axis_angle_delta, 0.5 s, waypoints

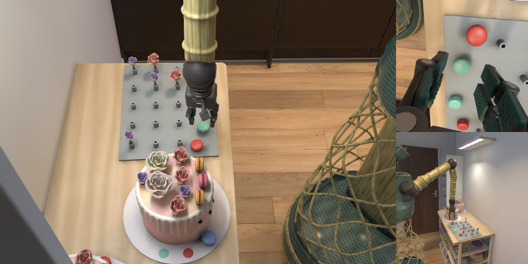R 515 -396 126, -12 -10 -99, 71 -71 -2, 49. Camera 1009 277 1169, -34 -49 -80, -82 58 0

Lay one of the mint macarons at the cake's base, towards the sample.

position: -1.3 -1.9 -9.1; rotation: -0.14 -0.08 -0.99 2.1
